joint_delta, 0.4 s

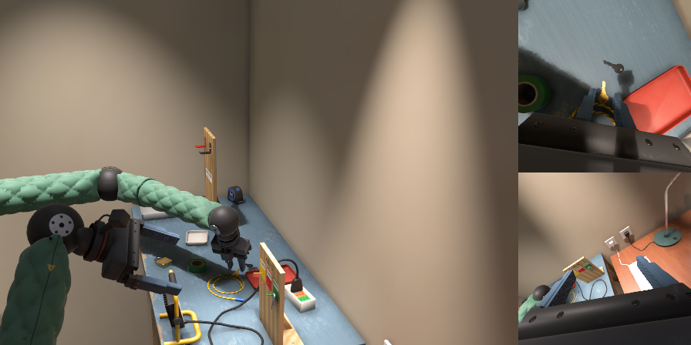R joints 1 69 49 141 65 -93 -121, 510 -550 387, 88 -16 -44, -32 -89 -32, 110. L joints 84 15 -87 85 -119 98 106, 884 -55 30, 31 26 -91, 63 -78 0, 31. Torso joints 573. Base. Camera 236 -1358 863, 46 82 -34, 88 -48 1

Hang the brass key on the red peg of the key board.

L491499495497493491502500 B500500500
